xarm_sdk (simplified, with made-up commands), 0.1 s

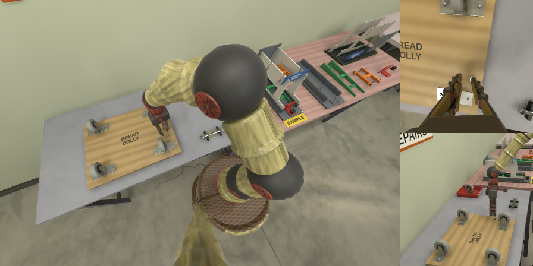R 432 275 90, 0 8 -100, 26 -96 -8, 24. Camera 34 176 800, 40 -13 -91, -29 -96 0
arm.set_servo_cartesian([432.4, 275.5, 90.0, -175.3, -1.2, 14.7])
arm.set_gripper_position(155)

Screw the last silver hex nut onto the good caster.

arm.set_servo_cartesian([424.7, 259.8, 76.9, -175.6, -1.9, 21.8])
